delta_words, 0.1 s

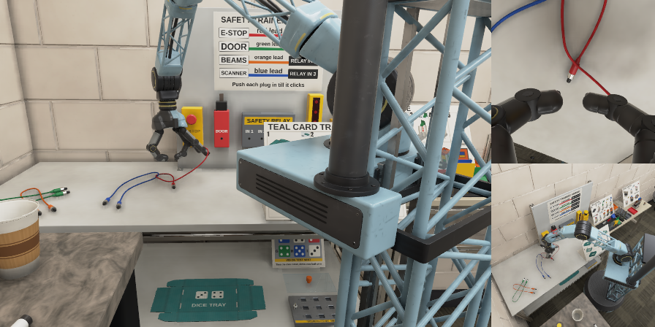R -257 370 1200, 3 100 -5, 83 1 56, 22, tips 0 -24 158, 30 124 157, 0 21 160, -30 124 157. Camera 474, 0 30 95, 100 -1 0

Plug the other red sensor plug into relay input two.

R left 4 down 10 near 3 tipaway 1 cw 14 tipright 3 close 1t500500500i500500500m500500500r500500500
